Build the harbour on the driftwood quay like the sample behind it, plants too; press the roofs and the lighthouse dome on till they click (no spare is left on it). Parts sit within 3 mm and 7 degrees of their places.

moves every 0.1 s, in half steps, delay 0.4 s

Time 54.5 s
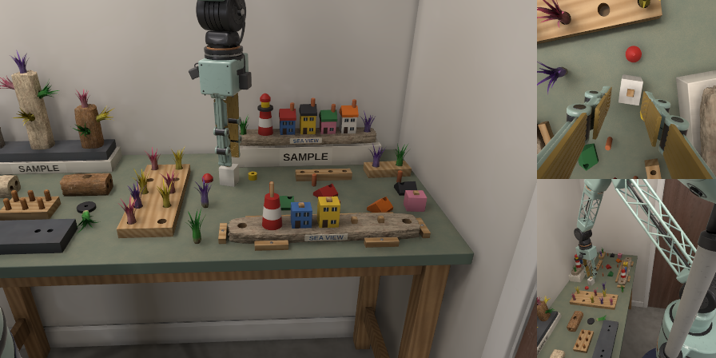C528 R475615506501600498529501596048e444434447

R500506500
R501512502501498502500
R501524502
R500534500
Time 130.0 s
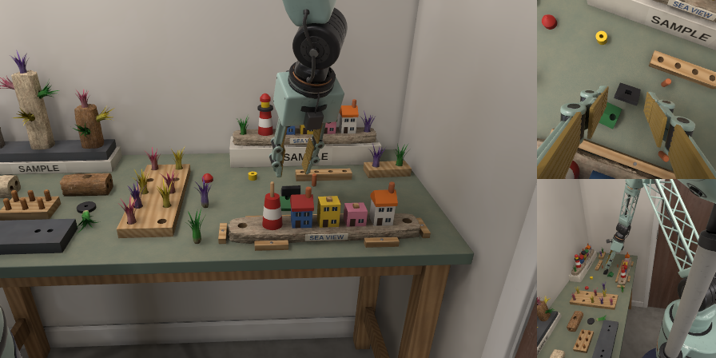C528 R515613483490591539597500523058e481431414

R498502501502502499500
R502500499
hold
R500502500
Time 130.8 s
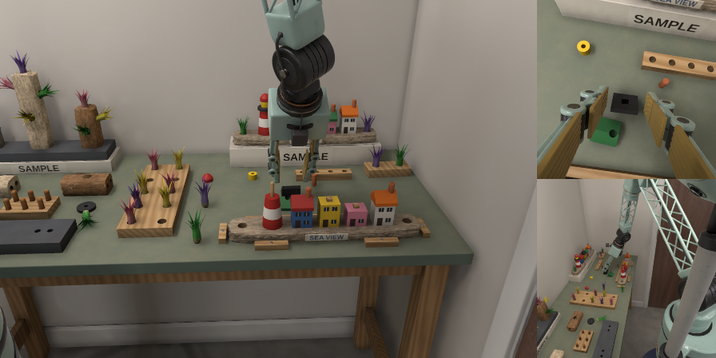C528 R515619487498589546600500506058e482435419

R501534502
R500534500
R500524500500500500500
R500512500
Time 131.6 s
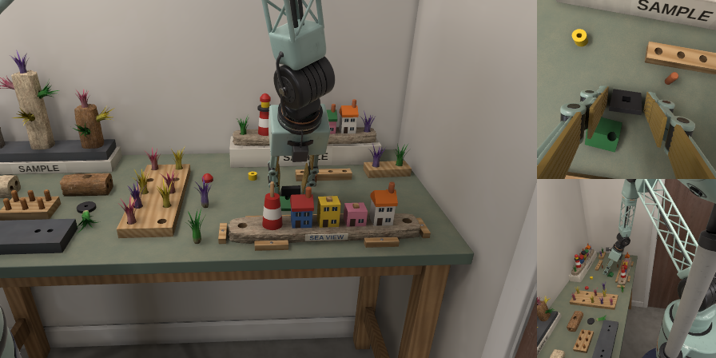C528 R515628488497589545600500507058e487442423

R498500501500500500460
R498500501500500500460
R500500500500500500460
R502500499500500500460
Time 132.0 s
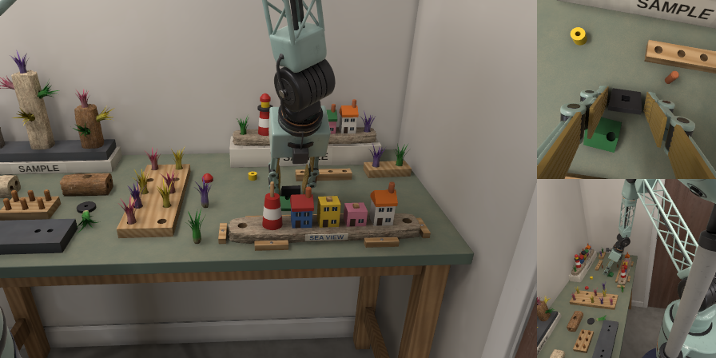C528 R515629487497589545600500507058e487443423

R500500500500500500490
R500500500500500500490
R500500500500500500490
hold
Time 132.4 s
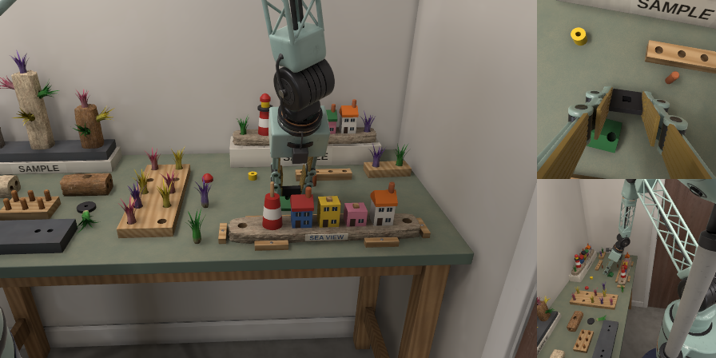C528 R515629487497589545600500507045e487443423

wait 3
R499494498
R499484498498500501500
R500472500496500500500
R498464501491500500500
R493468499486500499500
R491480500483500498500
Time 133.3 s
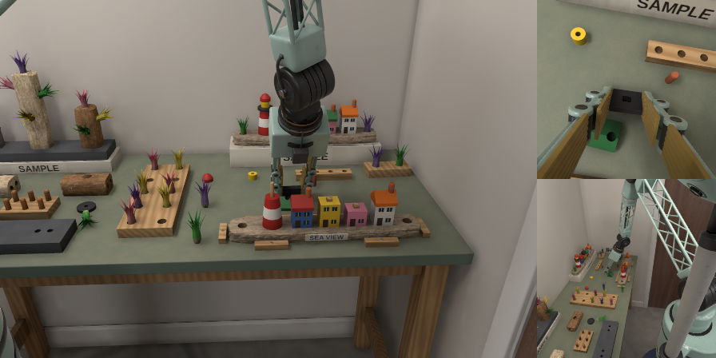C528 R515629487497589546600500507045e487443423

R487492505483500498500
R483498503481500499500
R481500504483500498500
R481502504483500498500
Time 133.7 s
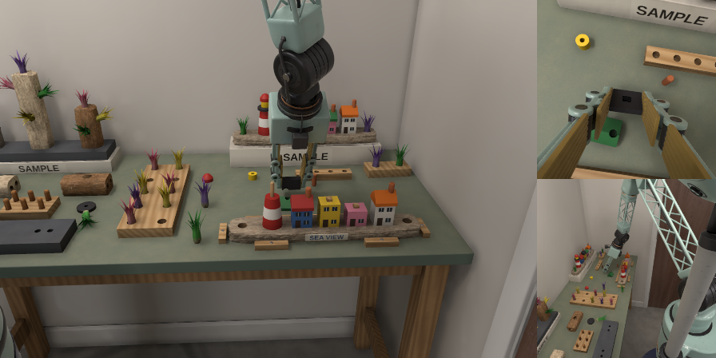C528 R514622487497591540600501507045e482437421

R480502502483500498500
R480502502481502499500
R480500502481506499500
R483500503479508500500
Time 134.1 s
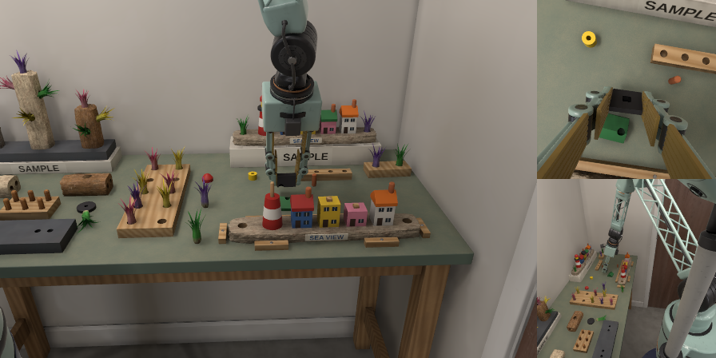C528 R511621488498596527600500507045e474435427

R485502502479512500500
R485502502478518501500
R482500501475526500500
R480500502473532501500
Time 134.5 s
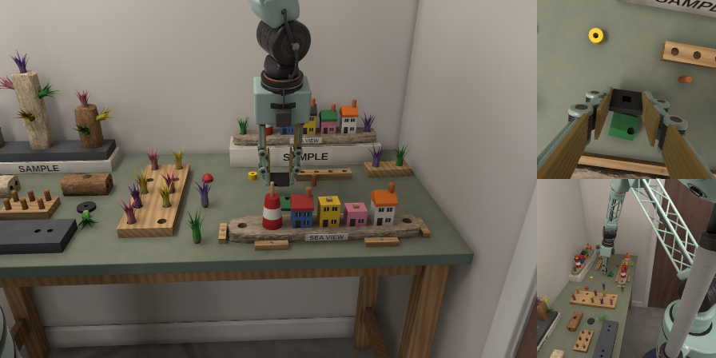C528 R507621488499599516600500505045e470435431

R477500504469544506500
R474502503465556511500
R471502505463564516500
R470502503466568521500
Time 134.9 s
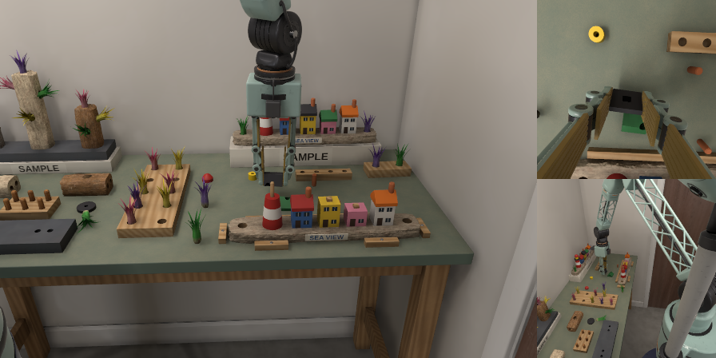C528 R503621489499600500600501491045e465437437

R470500503471568526500
R469500506474568531500
R467500507478568535500
R469502506482568538500
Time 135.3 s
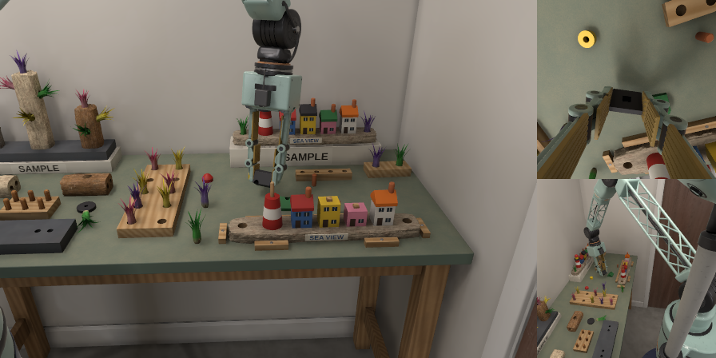C528 R498621489489597478589500454045e465447447

R471500505487570542500
R476500506492570543500
R482500505497568543500
R488500507501564543500
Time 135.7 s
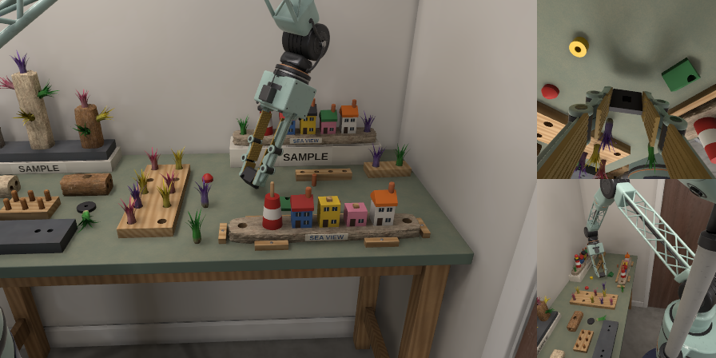C528 R491621490455585472550498414045e480465450

R496506505505552538500
R502514503508538530500
R502526503505524520500
R501534502502512512500
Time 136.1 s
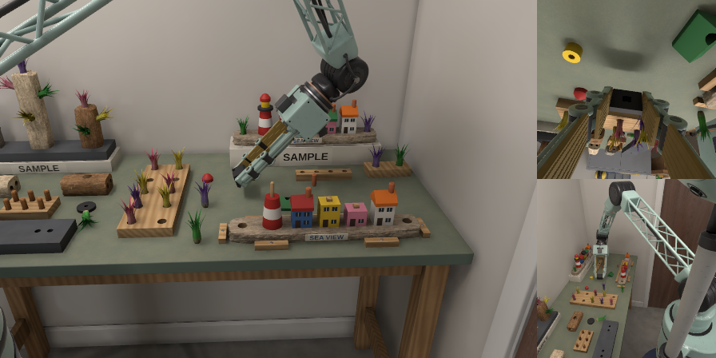C528 R485621491425566495505498400045e497475441

R501530502503504505500
R501520502
hold
hold
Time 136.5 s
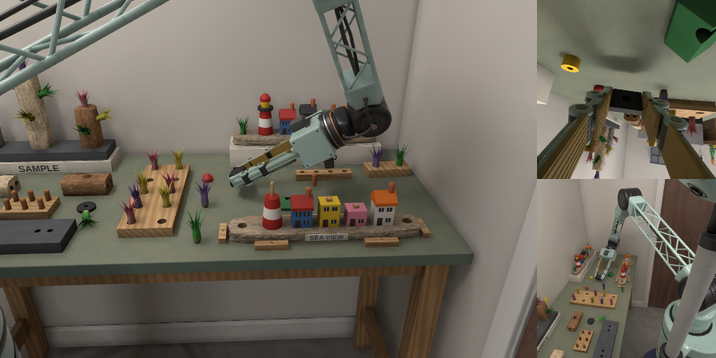C528 R485624492415551515482499402045e506483436

R500500500
hold
hold
R500502500498500501500
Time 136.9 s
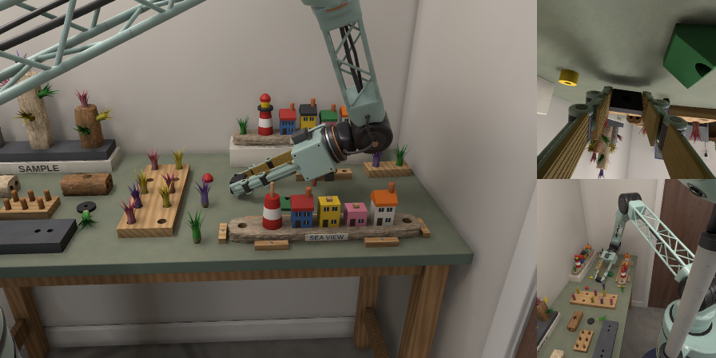C528 R485628492414549517480500402045e508488437

R500504500
R500506500
R500508500
R500506500
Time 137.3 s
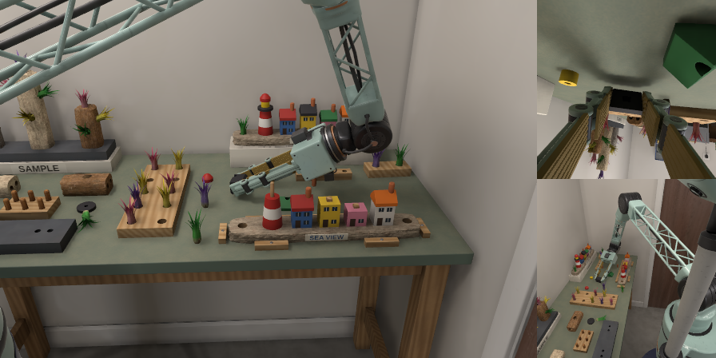C528 R485628492415549517480500402045e508488437

R500504500
hold
hold
R500502500500500500510
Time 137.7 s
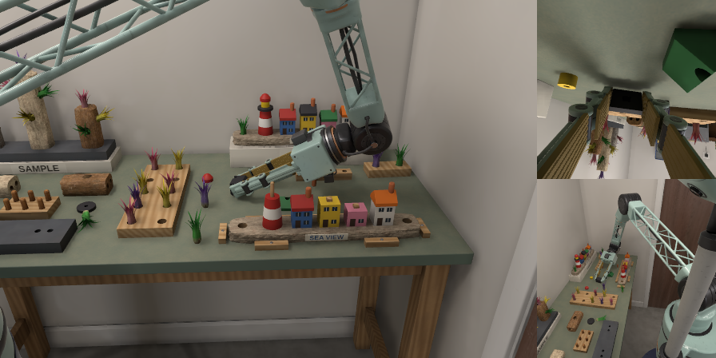C528 R485630492414549517480499402045e509489437

R500502500500500500506
hold
hold
hold
hold
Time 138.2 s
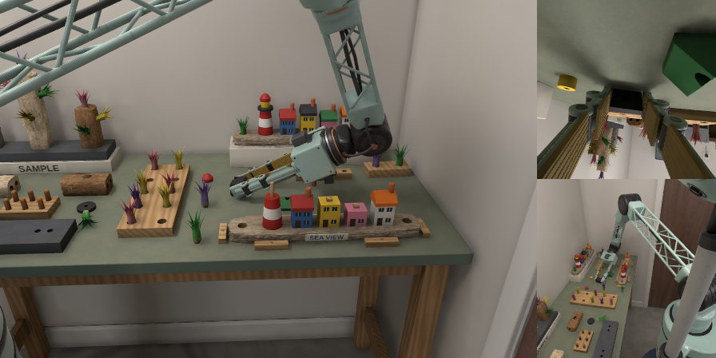C528 R485630492414549517480500402045e509489437

hold
hold
R500492500
R500482500
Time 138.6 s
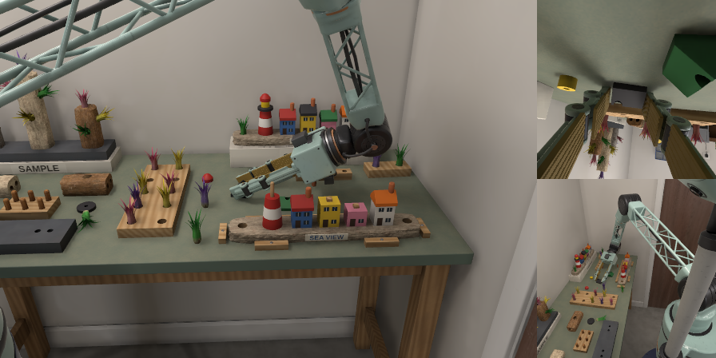C528 R485630492414549517480500402051e509490437

R500464500
R500454500
R499456498498494497500
R500466500497486490500
R498482501497474483500
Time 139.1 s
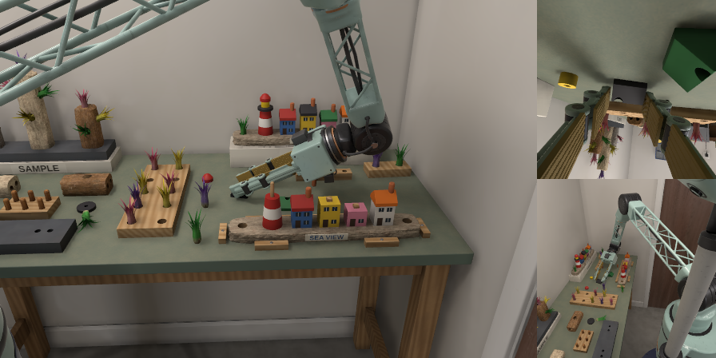C528 R485629492414549517480500402051e508488437

R498492501498464476500
R497500499500454470500
R496502500501450465500
R496502500505446463500
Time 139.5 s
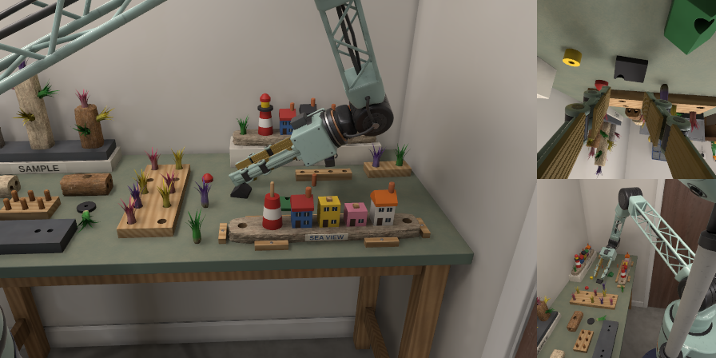C528 R485620491416552513484499401051e504480436

R497502499507446464500
R500500500512446464500
R497500499514446464500
R498500501519446464500
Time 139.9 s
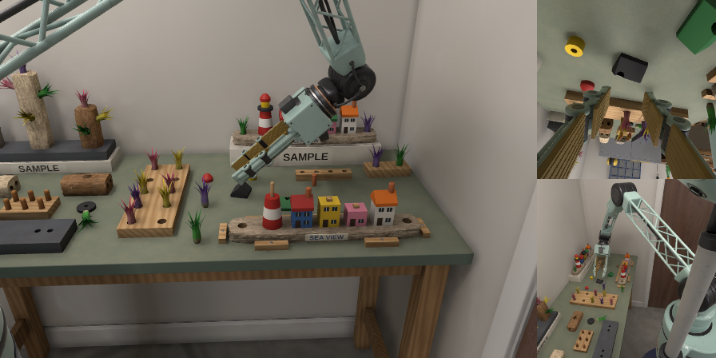C528 R485619491427568490514501401051e492472444

R498502501522446465500
R498498501525446470500
R498498501527446474500
R498500501528448475500
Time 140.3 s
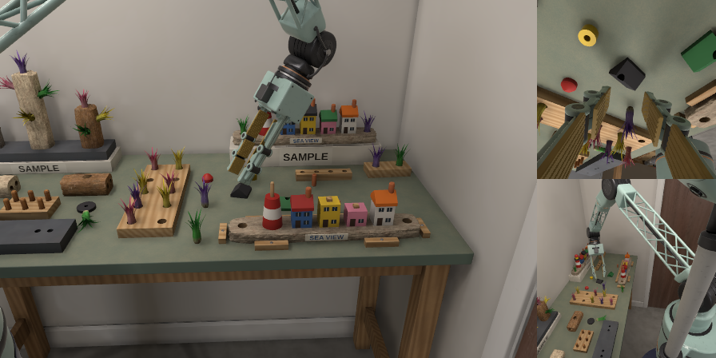C528 R484619491457587473555501416051e471456451

R497498502529450479500
R498502501528456484500
R500506500524464489500
R500512500517476493500
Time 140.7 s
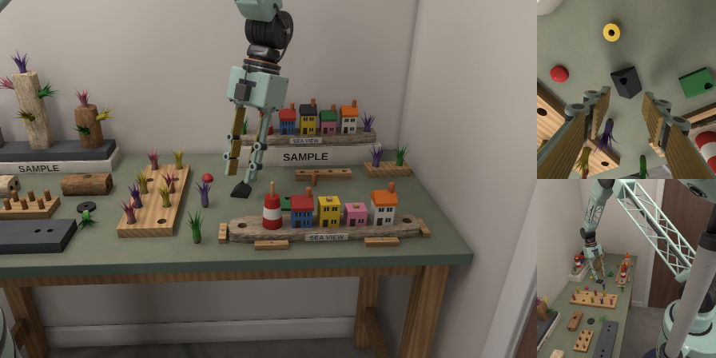C528 R484620491482596478580501440051e460445449

R500514500510486497500
hold
hold
R500500500500500500500
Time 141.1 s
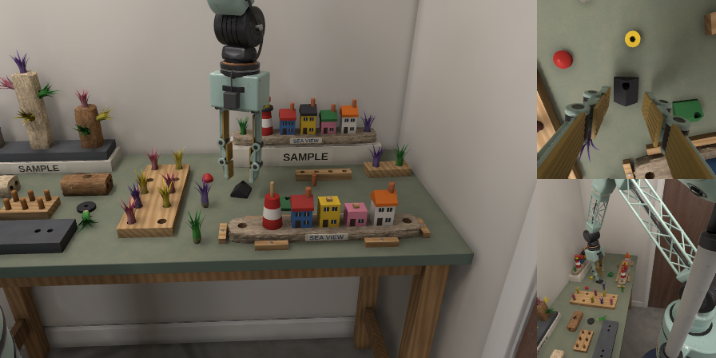C528 R484620492498600496595500470051e453435443

hold
R500502500500500500505
R498504501
R498510501500498500500
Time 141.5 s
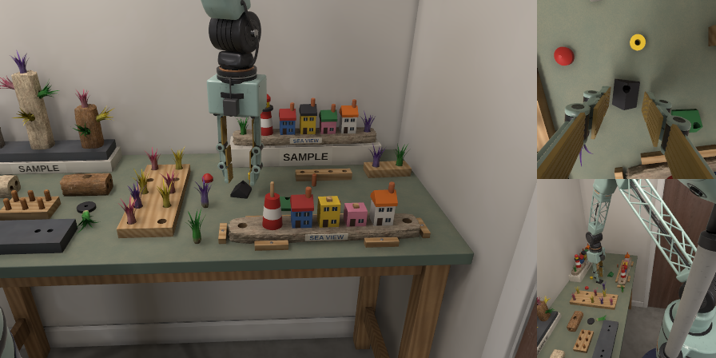C528 R484622492500600500597500476051e453435442

R498518501
R498524501
R500528500
R500528500
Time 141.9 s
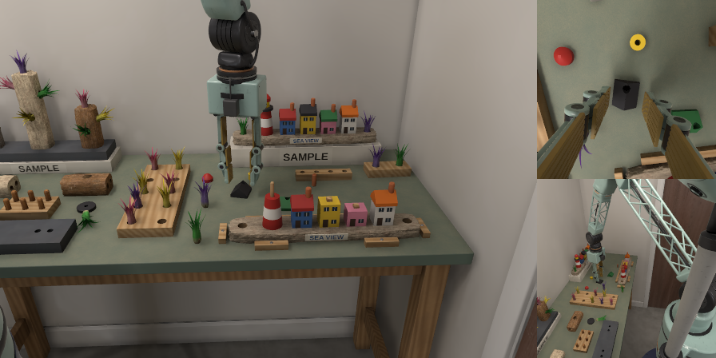C528 R483623492500600500597500477056e453435443

R500522500
R500512500
hold
R500500500
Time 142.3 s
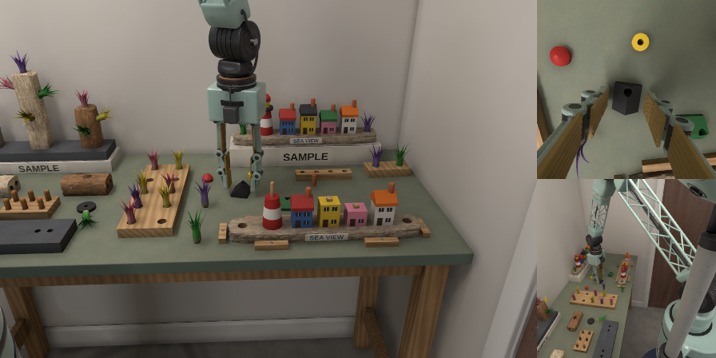C528 R483628492500600500597500478056e455439446

hold
hold
R500500500500500500460
R500500500500500500460
